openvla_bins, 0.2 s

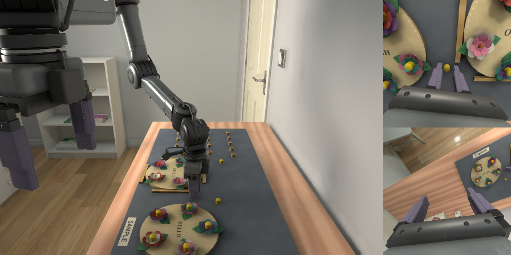R -172 38 335, 1 93 37, 30 -36 89, 94. L 10 206 829, 1 93 37, 20 -36 91, 25. Base. Camera 530, -1 -93 -37

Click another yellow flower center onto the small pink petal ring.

128 128 128 128 128 128 255 128 130 129 128 128 128 69 128 128 128
